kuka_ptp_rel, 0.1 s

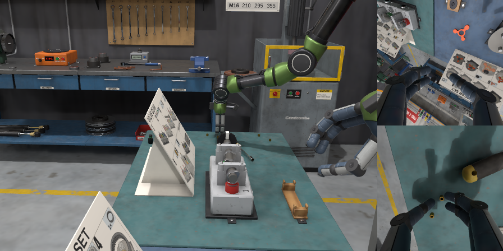R joints 21 19 56 -41 -64 -98, 529 -466 38, 0 0 -100, -3 100 0, 18, tips 0 -18 146, 12 17 146, -12 17 146. L joints 62 12 116 15 -95 -125, 409 573 357, 62 -33 -72, -1 91 -42, 36, tips 0 27 145, 12 -26 146, -12 -26 146. Torso joints 768. Base. Camera 602 1116 585, 4 -95 -32, -100 -5 1

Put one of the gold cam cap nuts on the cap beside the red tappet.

R: PTP_REL {A1 0.02, A2 0.50, A3 -1.73, A4 -0.46, A5 0.92, A6 0.94}
R: GRIP(18.2)
L: GRIP(35.9)
